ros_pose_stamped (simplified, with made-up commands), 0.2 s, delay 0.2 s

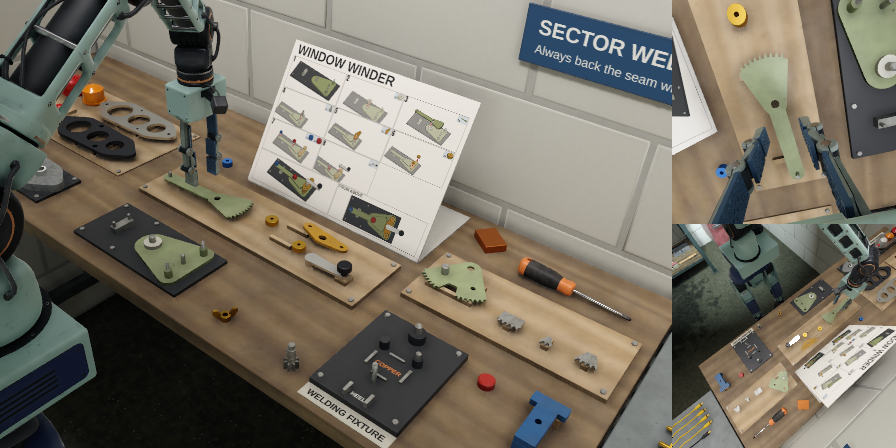R 563 222 81, 0 0 -100, -100 -4 1, 44. Base. Camera -213 -705 798, 65 50 -58, 63 -77 4
pose: {position: {x: 0.5626, y: 0.2220, z: 0.0805}, orientation: {x: 0.722, y: -0.691, z: -0.001, w: 0.003}}
gripper: {position: 0.0439}
base: {forward: 0.0000, left: 0.0000, turn_left: 0.000}

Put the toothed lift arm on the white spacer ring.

pose: {position: {x: 0.5670, y: 0.2239, z: 0.0652}, orientation: {x: 0.735, y: -0.678, z: -0.001, w: -0.001}}
gripper: {position: 0.0445}
